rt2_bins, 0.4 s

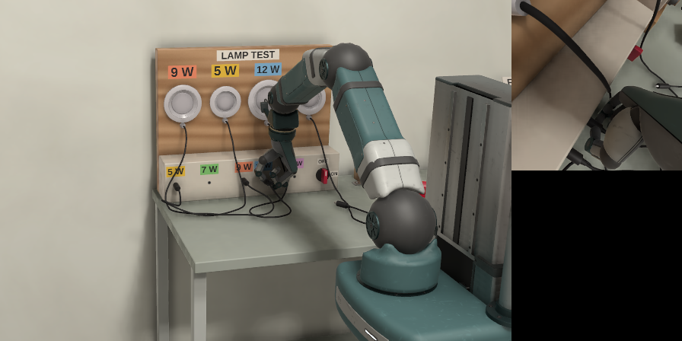R 93 -648 817, 60 -20 -78, -79 3 -61, 0, tips 18 37 105, 18 58 107, 7 45 63. Base. Camera 704 1172 1444, -30 -91 -29, -95 30 2

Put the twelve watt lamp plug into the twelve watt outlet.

0 128 121 128 128 128 128 255 128 128 128 128 128 128 128 128 128 128 128 128
